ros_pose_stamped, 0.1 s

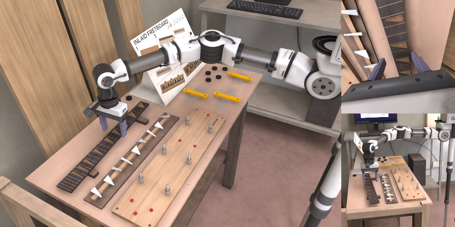R 808 354 52, 0 0 -100, 99 16 0, 70. Base. Camera 175 887 753, 46 -64 -62, -82 -57 -2
pose: {position: {x: 0.8079, y: 0.3541, z: 0.0519}, orientation: {x: 0.647, y: 0.762, z: -0.001, w: 0.002}}
gripper: {position: 0.0700}
base: {forward: 0.0000, left: 0.0000, turn_left: 0.000}

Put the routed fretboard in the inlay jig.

pose: {position: {x: 0.8159, y: 0.3573, z: 0.0339}, orientation: {x: 0.650, y: 0.760, z: -0.001, w: 0.002}}
